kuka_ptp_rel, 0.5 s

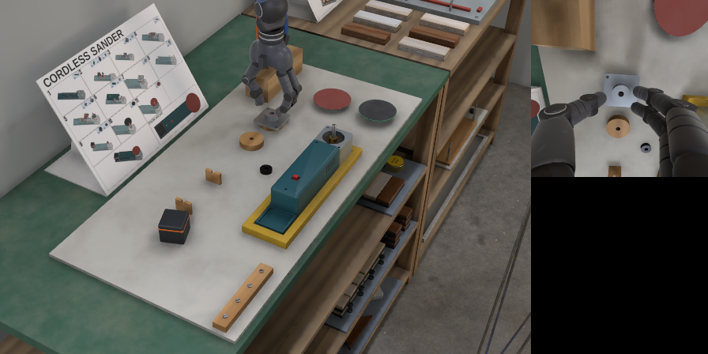R joints 90 51 -122 94 -58 -2 -29, 742 -429 73, 0 0 -100, -94 33 0, 42, tips 0 -33 176, 15 31 178, -15 31 178. Torso joints 925. Base. Camera 438 1167 1158, 15 -76 -63, -98 -19 0

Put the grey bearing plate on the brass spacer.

PTP_REL {A1 -1.24, A2 -0.41, A3 0.00, A4 -0.98, A5 0.94, A6 -0.31, A7 -0.46}
GRIP(43.6)
